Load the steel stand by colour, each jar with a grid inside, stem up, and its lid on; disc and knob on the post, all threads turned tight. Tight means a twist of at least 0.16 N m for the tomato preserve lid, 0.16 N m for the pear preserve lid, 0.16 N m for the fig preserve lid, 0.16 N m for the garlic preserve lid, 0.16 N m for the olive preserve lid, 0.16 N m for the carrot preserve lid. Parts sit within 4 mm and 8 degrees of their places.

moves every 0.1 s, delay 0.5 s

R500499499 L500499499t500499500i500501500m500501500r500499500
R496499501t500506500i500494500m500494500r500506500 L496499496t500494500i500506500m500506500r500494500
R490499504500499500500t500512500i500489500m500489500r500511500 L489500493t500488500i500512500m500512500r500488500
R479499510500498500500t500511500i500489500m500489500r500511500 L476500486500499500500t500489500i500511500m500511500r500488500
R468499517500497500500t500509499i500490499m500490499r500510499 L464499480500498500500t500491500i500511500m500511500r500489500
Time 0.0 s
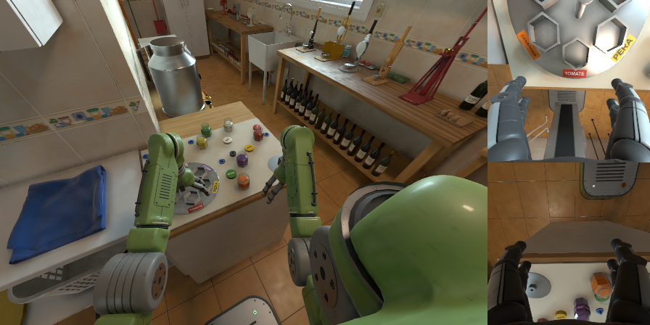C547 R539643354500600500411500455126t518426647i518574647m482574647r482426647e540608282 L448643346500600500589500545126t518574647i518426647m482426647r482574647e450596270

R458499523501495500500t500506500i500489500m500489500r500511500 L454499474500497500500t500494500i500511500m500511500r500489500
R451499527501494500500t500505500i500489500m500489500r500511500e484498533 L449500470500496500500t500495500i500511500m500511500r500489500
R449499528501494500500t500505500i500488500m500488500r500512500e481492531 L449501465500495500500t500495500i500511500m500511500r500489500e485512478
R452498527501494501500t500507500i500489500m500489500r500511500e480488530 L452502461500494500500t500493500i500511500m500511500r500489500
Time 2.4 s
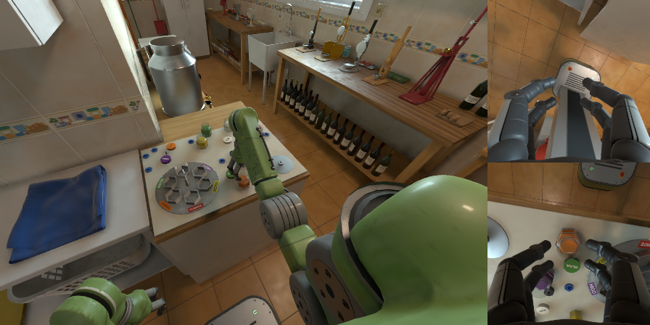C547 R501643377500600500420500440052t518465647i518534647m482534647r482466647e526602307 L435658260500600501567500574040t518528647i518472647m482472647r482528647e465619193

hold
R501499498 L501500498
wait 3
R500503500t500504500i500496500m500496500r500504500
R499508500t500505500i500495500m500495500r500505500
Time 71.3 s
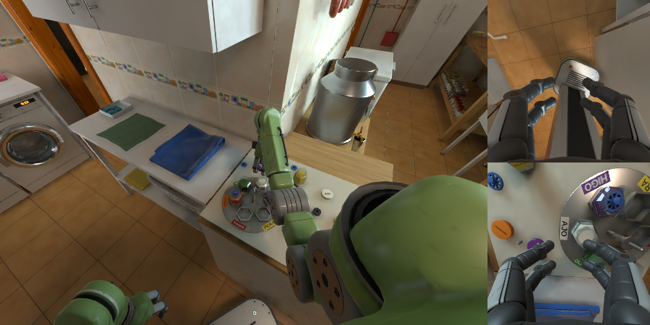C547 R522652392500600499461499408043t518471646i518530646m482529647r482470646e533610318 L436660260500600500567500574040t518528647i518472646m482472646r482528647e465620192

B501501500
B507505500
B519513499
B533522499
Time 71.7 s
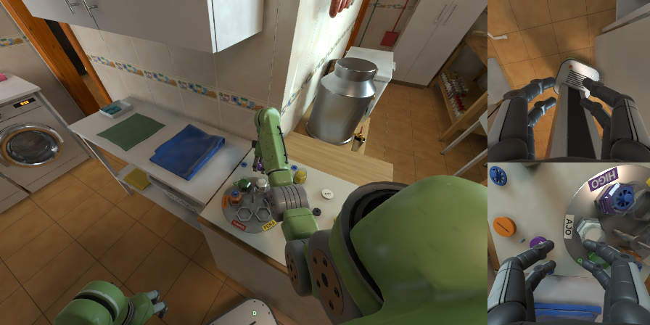C547 R522653394500600500462500407043t518471646i518530646m482529647r482470646e533610320 L436660259500600500567500574040t518528647i518472646m482472646r482528647e465620192

B543529498
B546531498
B543529498
B534524499
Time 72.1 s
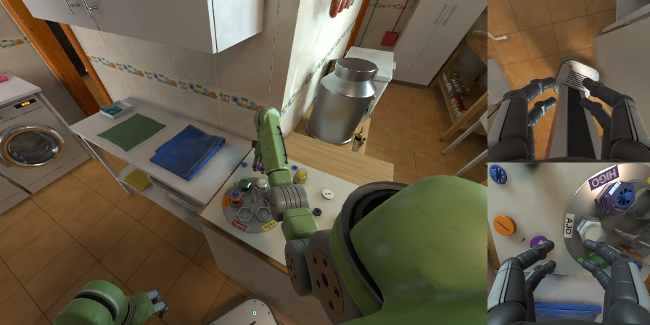C547 R522653394500600500462500407043t518471646i518530646m482529647r482470646e532610321 L435660260499600500567500574040t518528647i518472646m482472646r482528647e464620192

B521515500
hold
hold
hold
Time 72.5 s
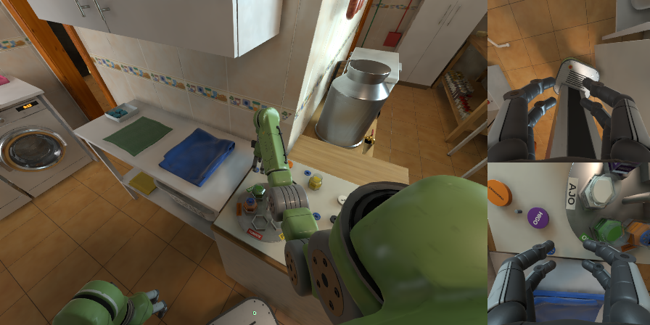C547 R522653394500600500462500407043t518471646i518530646m482529647r482470646e535610319 L436660259500600500567500574040t518528647i518472646m482472646r482528647e469620190

hold
hold
hold
hold
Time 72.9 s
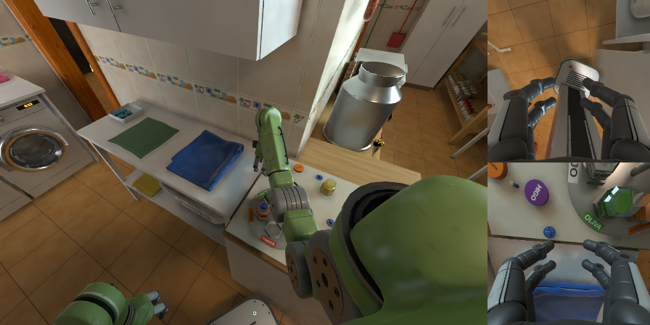C547 R524653393501600500462500407043t518471646i518530646m482529647r482470646e535610318 L438660258500600500567500574040t518528647i518472646m482472646r482528647e468620189

hold
hold
hold
R502504505
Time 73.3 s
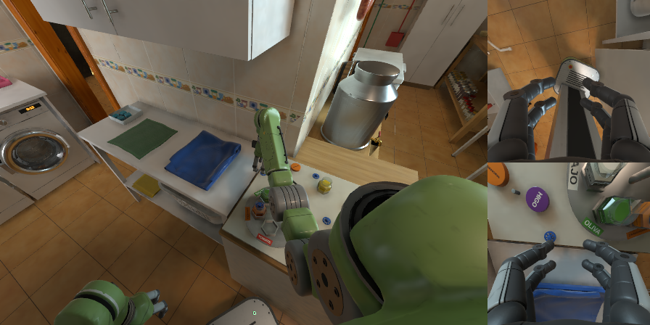C547 R522653394500600500462500407043t518471646i518530646m482529647r482470646e532610321 L435660260500600500567500574040t518528647i518472646m482472646r482528647e464620192

R502510513500499500500
R503519522
R504525527501498500500
R504527524
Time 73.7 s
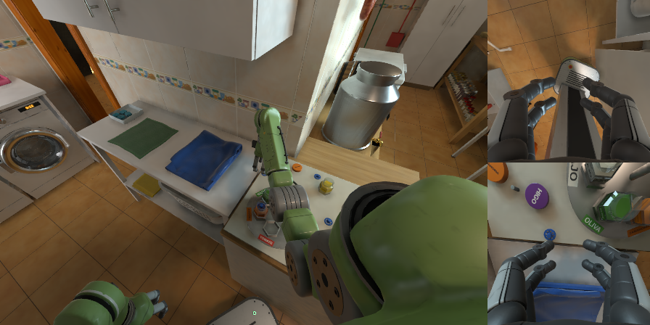C547 R522653394500600500462500407043t518471646i518530646m482529647r482470646e533610320 L436660259500600500567500574040t518528647i518472646m482472646r482528647e465620191

R504524516501498501500
R502519507
R501513502501499500500
R500507499
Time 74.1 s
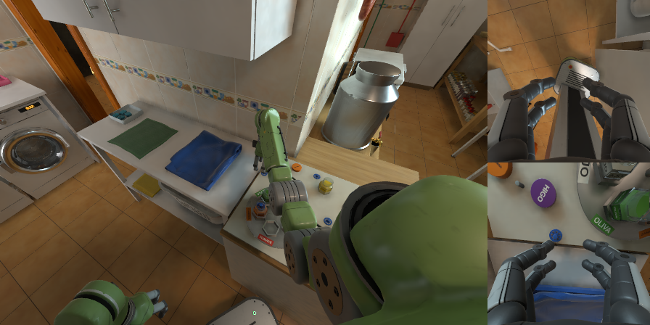C547 R524659401500600499463499407043t518471646i518530646m482529647r482470646e533610325 L436660260500600500567500574040t518528647i518472646m482472646r482528647e465620192

hold
hold
hold
hold
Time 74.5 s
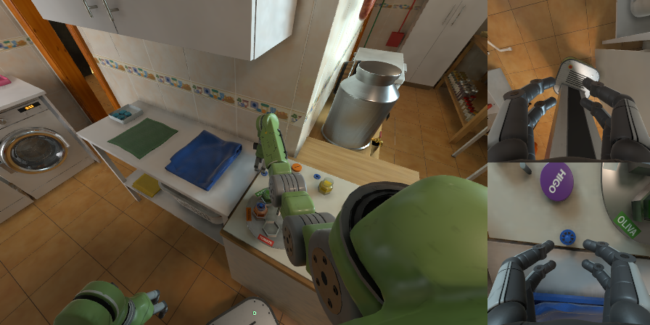C547 R525668407500600499465499406043t518471646i518530646m482529647r482470646e533609330 L436660259500600500567500574040t518528647i518472646m482472646r482528647e465620191

hold
R499503499t500505500i500496500m500495500r500504500
R498508500
R498513500t500505500i500496500m500495500r500504500
R499514501t500505500i500496500m500495500r500504500
